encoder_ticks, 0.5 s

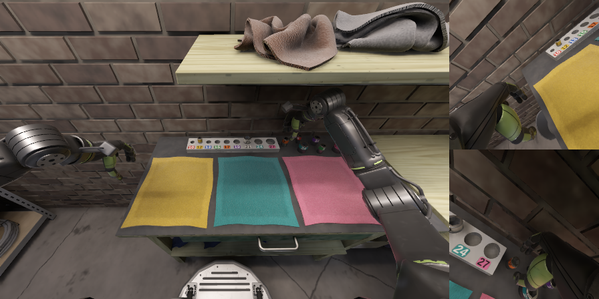R joints 55 37 -32 90 41 -88 25, 599 -274 874, -1 0 -100, 100 -1 -1, 44, tips 15 17 124, 24 76 125, 6 76 125, -10 40 66, -21 39 60. L joints 84 86 -79 131 65 -69 49, 409 326 887, 0 1 -100, -100 1 0, 60, tips 15 -9 124, 24 -84 125, 6 -84 125, -10 -40 66, -22 -39 60. Torso joints 304. Base. Head 0 45. Camera 103 1 1275, 71 0 -71, 0 -100 0
2679,2469,1683,3071,2513,1043,2338,44,15,17,124,24,76,125,6,76,125,-10,40,66,-21,39,60,3002,3022,1152,3539,2792,1265,2609,60,15,-9,124,24,-84,125,6,-84,125,-10,-40,66,-22,-39,60,304,0,0,2048,2047,2561

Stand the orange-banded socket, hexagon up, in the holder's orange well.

2684,2464,1680,3064,2509,1045,2336,43,15,18,124,24,75,125,6,76,125,-10,40,66,-21,39,59,3002,3031,1154,3537,2799,1270,2598,60,15,-9,124,24,-84,125,6,-84,125,-10,-40,66,-21,-39,60,304,0,0,2048,2046,2560
